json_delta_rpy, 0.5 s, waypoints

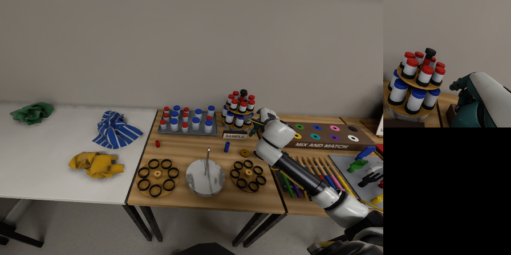R 501 -490 184, 49 -11 -86, 62 -65 43, 72, tips 15 -12 123, 15 106 124, 6 44 74, -10 40 66, -22 39 59. Base. Head -20 39. Camera 99 -34 642, 69 -26 -68, -34 -94 2

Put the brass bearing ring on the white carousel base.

{"arm": {"position": {"x": -25.8, "y": 21.3, "z": -50.8}, "rotation": {"roll": 28.1, "pitch": 6.9, "yaw": -16.2}, "thumb": {"thumb_x": -0.2, "thumb_y": 0.3, "thumb_z": 0.1}, "index": {"index_x": 0.1, "index_y": 0.1, "index_z": 0.3}, "middle": {"middle_x": -0.1, "middle_y": -0.3, "middle_z": 0.5}, "ring": {"ring_x": 0.0, "ring_y": 0.1, "ring_z": -0.1}, "little": {"little_x": 0.3, "little_y": 0.0, "little_z": 0.6}}, "base": {"forward": 0.0, "left": 0.1, "turn_left": 0.0}}
